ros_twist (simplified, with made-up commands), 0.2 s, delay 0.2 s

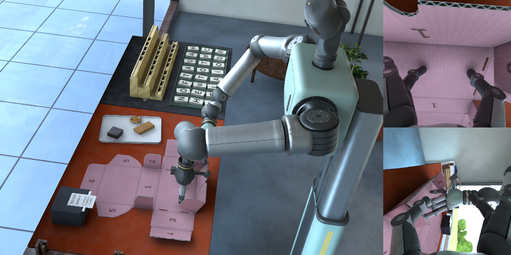R 376 -99 132, -1 98 -19, 1 19 98, 76, tips 0 -44 145, 23 103 129, 0 50 146, -23 103 129. L 444 20 20, 2 -1 -100, -1 100 -1, 82, tips 0 50 145, 23 -101 130, 0 -50 146, -23 -101 130. Base. Camera 367 1333 1344, 4 -80 -60, -99 -11 8

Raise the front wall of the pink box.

right_twist: {linear: {x: 0.069, y: 0.001, z: -0.022}, angular: {x: 0.00, y: 0.00, z: 0.00}}
right_gripper: {position: 0.092}
right_thumb: {thumb_x: 0.000, thumb_y: -0.016, thumb_z: 0.000}
right_index: {index_x: 0.000, index_y: 0.000, index_z: 0.000}
right_middle: {middle_x: 0.000, middle_y: 0.000, middle_z: 0.000}
right_ring: {ring_x: 0.000, ring_y: 0.000, ring_z: 0.000}
left_twist: {linear: {x: 0.003, y: 0.001, z: -0.001}, angular: {x: 0.00, y: 0.00, z: 0.00}}
left_gripper: {position: 0.087}
left_thumb: {thumb_x: 0.000, thumb_y: 0.000, thumb_z: 0.000}
left_index: {index_x: 0.000, index_y: 0.000, index_z: 0.000}
left_middle: {middle_x: 0.000, middle_y: 0.006, middle_z: -0.001}
left_ring: {ring_x: 0.000, ring_y: 0.000, ring_z: 0.000}
cmd_vel: {linear: {x: 0.000, y: 0.000}, angular: {z: 0.00}}
